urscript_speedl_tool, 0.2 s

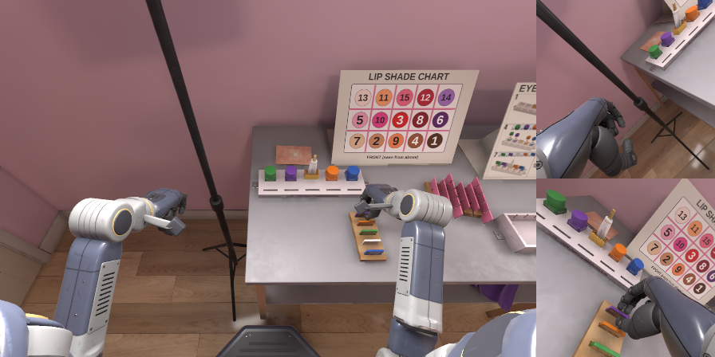R 282 619 352, 0 100 0, 0 0 100, 10, tips 15 34 125, 24 59 126, 6 59 125, -10 40 66, -22 39 60. L -227 565 296, 0 100 0, -20 0 -98, 11, tips 17 -29 107, 17 -65 108, 6 -43 74, -10 -40 66, -22 -39 59. Base. Head 0 53. Camera 662, 0 80 60, 100 0 0

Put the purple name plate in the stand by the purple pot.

speedl(in_tool([0.001, 0.000, 0.014, 0.00, 0.00, 0.00]), a=5) # right
rq_move(230) # right
set_thumb([0.000, 0.000, 0.000]) # right
set_index([0.000, 0.000, 0.000]) # right
set_middle([0.000, 0.000, 0.000]) # right
set_ring([0.000, 0.000, 0.000]) # right
set_little([0.000, 0.000, 0.000]) # right
speedl(in_tool([0.000, 0.000, 0.000, 0.00, 0.00, 0.00]), a=5) # left
rq_move(227) # left
set_thumb([0.000, 0.000, 0.000]) # left
set_index([0.000, 0.000, 0.000]) # left
set_middle([0.000, 0.000, 0.000]) # left
set_ring([0.000, 0.000, 0.000]) # left
set_little([0.000, 0.000, 0.000]) # left
set_base([0.000, 0.000, 0.00])
set_head([0.00, 0.00])
